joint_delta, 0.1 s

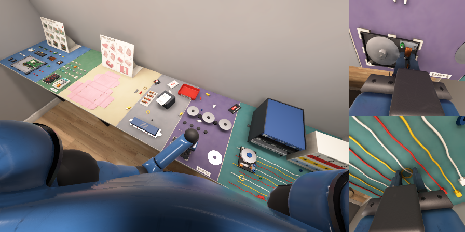R joints 81 32 56 0 -88 -118, 167 -745 12, 0 0 -100, 61 -79 0, 32. L joints -46 2 103 0 -105 26, 337 -45 37, 0 0 -100, -34 -94 0, 15. Torso joints 730. Base. Camera 98 10 821, 52 7 -85, 14 -99 0

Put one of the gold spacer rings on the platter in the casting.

R500500496500503500490 L500498487500515500493 B500500500
